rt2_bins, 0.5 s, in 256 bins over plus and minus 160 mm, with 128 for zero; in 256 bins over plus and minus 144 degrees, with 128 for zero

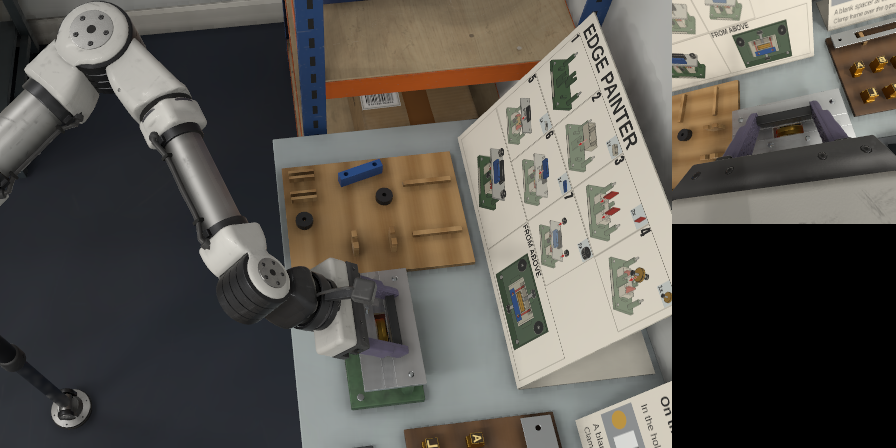R 815 -102 89, 74 -3 -67, -5 -100 -1, 70. Base. Camera 685 -466 1017, 8 49 -87, 99 -17 -1

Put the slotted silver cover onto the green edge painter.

0 128 128 122 128 128 128 59 128 128 128
